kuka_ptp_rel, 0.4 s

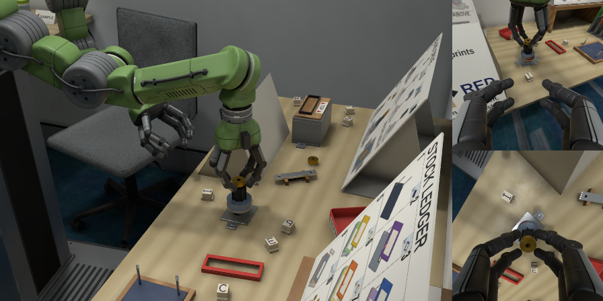R joints -3 37 14 53 132 132 98, 639 -166 93, -1 0 -100, 80 60 0, 20, tips 18 -18 146, 18 18 146, -18 18 146, -18 -18 146. L joints -42 -22 20 110 147 64 -90, 462 -76 105, 73 -37 -58, -46 -89 0, 46, tips 18 31 147, 18 -31 147, -18 -31 147, -18 31 147. Torso joints 730. Base. Camera 900 -1093 741, -25 82 -51, 96 28 -3

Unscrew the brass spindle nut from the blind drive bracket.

R: PTP_REL {A1 -0.01, A2 1.57, A3 -4.46, A4 3.82, A5 -0.78, A6 1.09, A7 45.73}
R: GRIP(8.5)
R: SET_thumb({thumb_x 0.0, thumb_y 5.7, thumb_z 0.0})
R: SET_index({index_x 0.0, index_y -5.2, index_z 0.0})
R: SET_middle({middle_x 0.0, middle_y -5.3, middle_z 0.0})
R: SET_ring({ring_x 0.0, ring_y 5.3, ring_z 0.0})
L: GRIP(46.1)
